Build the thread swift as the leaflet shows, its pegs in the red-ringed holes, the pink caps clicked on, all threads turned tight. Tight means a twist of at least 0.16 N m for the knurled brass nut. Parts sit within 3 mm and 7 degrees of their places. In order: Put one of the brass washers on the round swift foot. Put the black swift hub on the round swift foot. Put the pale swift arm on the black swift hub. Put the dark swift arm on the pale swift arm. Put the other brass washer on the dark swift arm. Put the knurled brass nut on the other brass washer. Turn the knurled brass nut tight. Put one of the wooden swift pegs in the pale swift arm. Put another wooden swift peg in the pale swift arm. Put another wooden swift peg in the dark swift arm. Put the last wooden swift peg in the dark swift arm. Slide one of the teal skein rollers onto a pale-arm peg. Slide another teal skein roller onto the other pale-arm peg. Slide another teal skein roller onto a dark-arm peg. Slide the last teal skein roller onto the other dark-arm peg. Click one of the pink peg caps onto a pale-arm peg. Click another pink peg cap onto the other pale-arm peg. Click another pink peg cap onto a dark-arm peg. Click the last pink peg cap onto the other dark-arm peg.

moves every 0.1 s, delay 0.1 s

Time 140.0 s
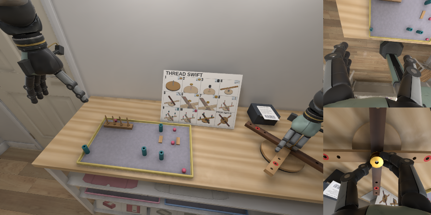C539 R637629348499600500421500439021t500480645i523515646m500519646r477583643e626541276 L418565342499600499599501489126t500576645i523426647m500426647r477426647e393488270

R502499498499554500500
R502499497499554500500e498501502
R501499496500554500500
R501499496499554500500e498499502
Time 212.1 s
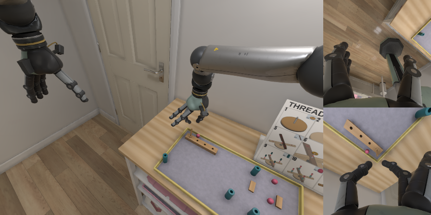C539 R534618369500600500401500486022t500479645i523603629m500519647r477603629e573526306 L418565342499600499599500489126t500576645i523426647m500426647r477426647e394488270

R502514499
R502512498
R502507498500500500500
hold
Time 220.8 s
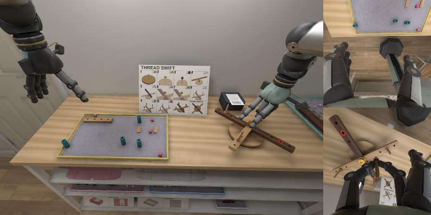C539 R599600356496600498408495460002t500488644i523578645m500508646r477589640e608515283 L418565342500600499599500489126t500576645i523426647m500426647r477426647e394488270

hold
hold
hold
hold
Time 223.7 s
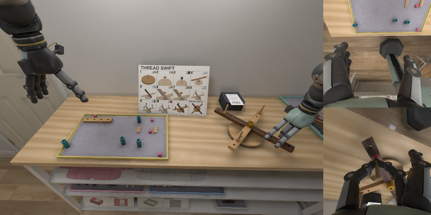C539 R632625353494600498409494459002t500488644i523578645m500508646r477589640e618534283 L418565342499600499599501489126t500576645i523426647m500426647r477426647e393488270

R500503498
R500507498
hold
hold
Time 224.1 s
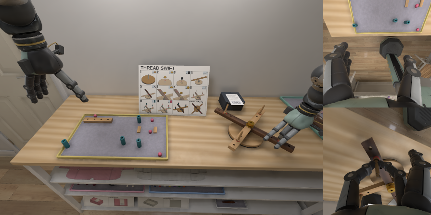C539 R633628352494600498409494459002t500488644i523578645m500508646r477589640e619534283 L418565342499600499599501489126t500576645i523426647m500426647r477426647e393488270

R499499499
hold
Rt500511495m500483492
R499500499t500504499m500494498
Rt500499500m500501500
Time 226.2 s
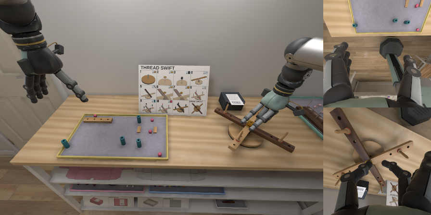C539 R603611362495600498409495459021t500480645i523603629m500519647r477598633e609525288 L418565342499600499599501489126t500576645i523426647m500426647r477426647e394487270

R442511501500500500500
R442511501
R442510501500500500500
R442510501e474503518
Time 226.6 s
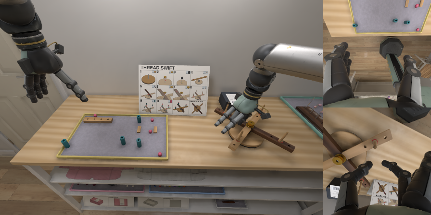C539 R578616362496600498409496459021t500480645i523602629m500519647r477598633e604527293 L418565342499600499599501489126t500576645i523426647m500426647r477426647e394488270

R443510501500500500500r500504496
R447509501
R455508500501500500500
R464506500
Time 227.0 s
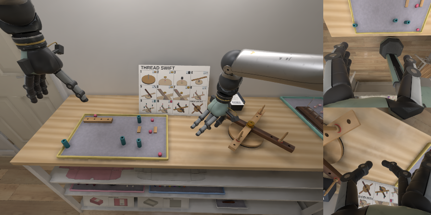C539 R554621363497600498409496459021t500480645i523602629m500519647r477598633e593529300 L418565342499600499599500489126t500576645i523426647m500426647r477426647e394488270

R475504500r500504496
R486502499500500500500
R494500499
hold
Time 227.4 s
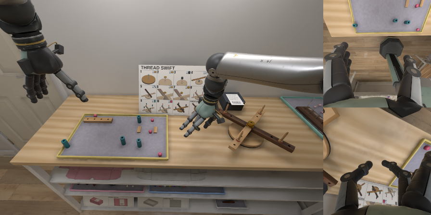C539 R544623364497600499409497459021t500480645i523602629m500519647r477598633e586531304 L418565342499600499599500489126t500576645i523426647m500426647r477426647e394488270

Rr500504496
hold
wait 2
R501500498
R502499498r500504496
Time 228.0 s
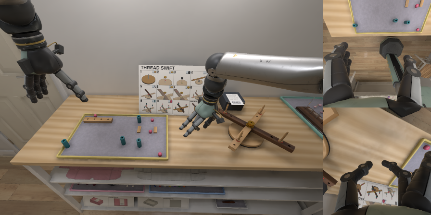C539 R543623364497600499409497459021t500480645i523602629m500519647r477597634e586531304 L418565342500600499599500489126t500576645i523426647m500426647r477426647e394488270

R502499498
hold
hold
Rr500504497 B501500501
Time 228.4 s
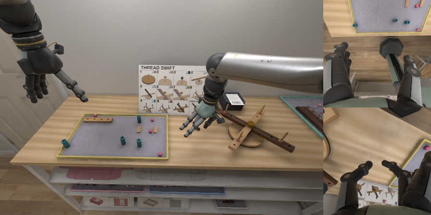C539 R544623363497600499409497459021t500480645i523602629m500519647r477597634e586531304 L418565342500600499599500489126t500576645i523426647m500426647r477426647e394488270

B506504509
B514511524
Rr500504496 B524518541
Rr500504497 B532524554
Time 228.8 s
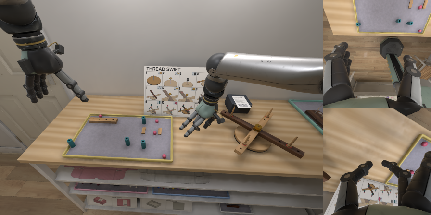C539 R543623364496600499409496459021t500480645i523602629m500519647r477599632e587531303 L418564343499600500599501489126t500576645i523426647m500426647r477426647e394488272

B537528562
B538530565
B537529564
B532525556
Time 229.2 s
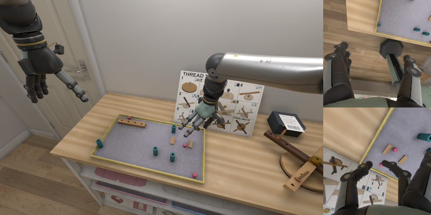C539 R544623363497600498409496459021t500480645i523602629m500519647r477602629e589531298 L418565342500600499599500489126t500576645i523426647m500426647r477426647e397488269

B526520546
B517513531
B507506514
hold
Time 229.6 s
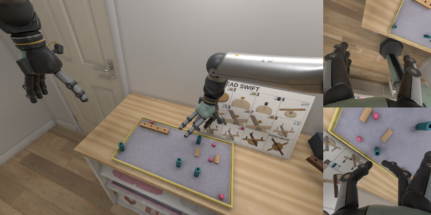C539 R545623363497600499409497459021t500480645i523602629m500519647r477603629e589530302 L419565341500600499599500489126t500576645i523426647m500426647r477426647e396487268

hold
hold
hold
R498501502
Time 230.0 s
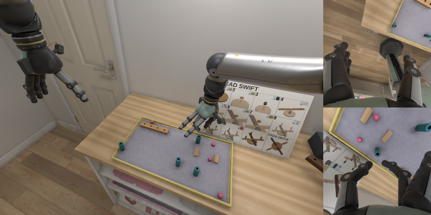C539 R544623364497600499409497459021t500480645i523602629m500519647r477603629e586531305 L418565342499600500599501489126t500576645i523426647m500426647r477426647e393488270

hold
hold
hold
hold
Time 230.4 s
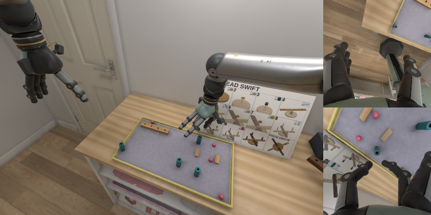C539 R544623363497600499409497459021t500480645i523602629m500519647r477603629e586531304 L418565342500600499599500489126t500576645i523426647m500426647r477426647e394488270

R500511496501500499500t500498500m500501500
R499522495501501497500t500495500m500505500
R499522495t500494500m500506500
R500516497
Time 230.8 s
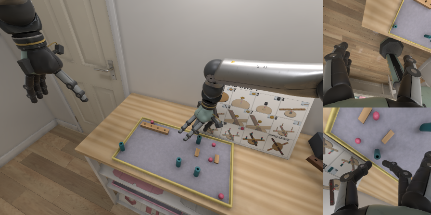C539 R544629362499600500408499460026t500478645i523602629m500521647r477603629e586533305 L418565342499600499599500489126t500576645i523426647m500426647r477426647e394488270

R501508498
hold
hold
hold
hold
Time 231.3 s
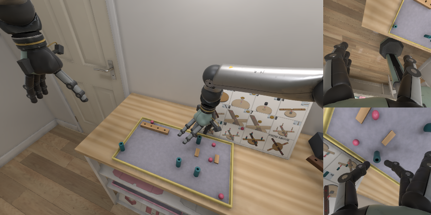C539 R544632362499600500408499460033t500474645i523602629m500525647r477603629e586536305 L418565342500600499599500489126t500576645i523426647m500426647r477426647e394488270

hold
R500506499
R500513500
R500515500
R500514499
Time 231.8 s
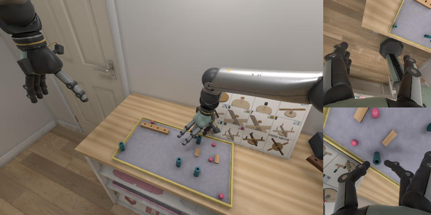C539 R543636362499600500408499460033t500474645i523602629m500525647r477603629e586538306 L418565342500600499599500489126t500576645i523426647m500426647r477426647e394488270

R501511498
R501507498
R501503498
hold
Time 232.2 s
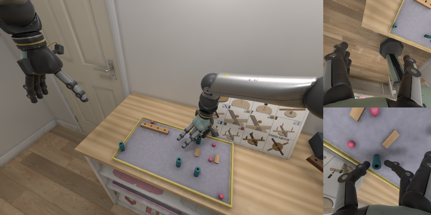C539 R543641362499600500408499460033t500474645i523602629m500525647r477603629e585541307 L418565342499600499599500489126t500576645i523426647m500426647r477426647e394488270

hold
R501500499t500504500m500496500
R501501499t500507500m500493500
R501501499t500505500m500495500
Rt500505500m500495500
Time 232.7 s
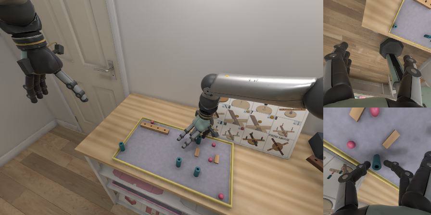C539 R543641362499600500408499460028t500476645i523602629m500522647r477603629e586541307 L418565342500600499599500489126t500576645i523426647m500426647r477426647e394488270

Rt500505500m500495500
Rt500501500m500498500
Rt500506498i500498502m500491497r500497502
Rt500511496i500495505m500483493r500494505
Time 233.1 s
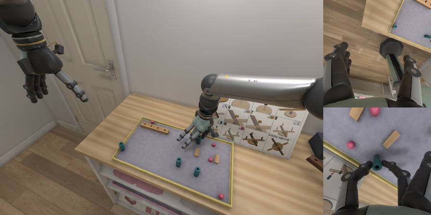C539 R543641362499600500408499460019t500481645i523602629m500518647r477603629e586541307 L418565342500600499599500489126t500576645i523426647m500426647r477426647e394488270

Rt500515494i500494505m500478490r500494505
R501498499i500493505r500494505
R501490499t500515494i500494505m500479491r500494505
R504482498i500493505r500493505
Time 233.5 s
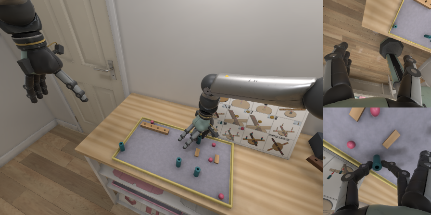C539 R543641362499600500408499460016t500482644i523595635m500516646r477596635e585541307 L418565342500600499599500489126t500576645i523426647m500426647r477426647e394488270

R513481496i500493504r500493504
R523482495i500494504r500493504
R536478494i500493504r500493504e521484487
R547474492500500500500i500493504r500493504
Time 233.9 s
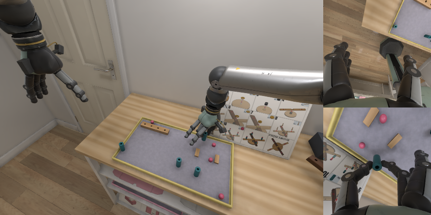C539 R551632361499600500408499460016t500482644i523588640m500516646r477588640e590537304 L418565342500600499599500489126t500576645i523426647m500426647r477426647e394488270

R554472491r500493504
R556471490i500495502r500493503
R555471490i500496502
R556470491e521484477
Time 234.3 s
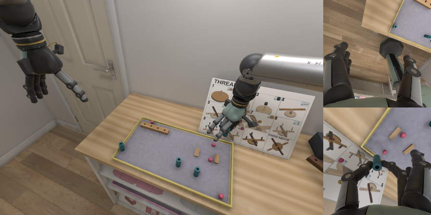C539 R574620358499600500408500460015t500482644i523581644m500516646r477580644e604529294 L418565342500600499599500489126t500576645i523426647m500426647r477426647e394488270

R554471491i500497501r500499501e514478478
R551472491e510481481
R544476492e507488486
R536481494
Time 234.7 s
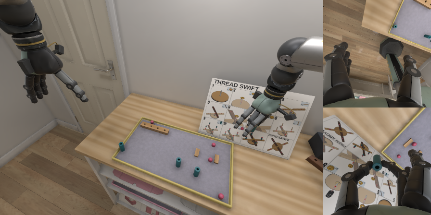C539 R597608355499600500408499460015t500482644i523577645m500516646r477578645e612521284 L418565342499600499599500489126t500576645i523426647m500426647r477426647e394488270

R526486495
R515491497
R507495498
hold
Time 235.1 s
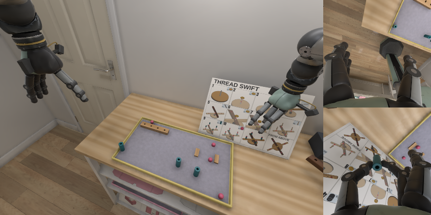C539 R607603353499600500408500460015t500482644i523577645m500516646r477578645e614519280 L418565342499600499599501489126t500576645i523426647m500426647r477426647e394488270

hold
hold
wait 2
R498499499
hold
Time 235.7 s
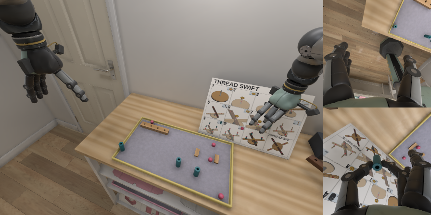C539 R607603353500600500408500460015t500482644i523577645m500516646r477578645e614519280 L418565342499600499599501489126t500576645i523426647m500426647r477426647e394488270

hold
hold
B500497497
B501487487
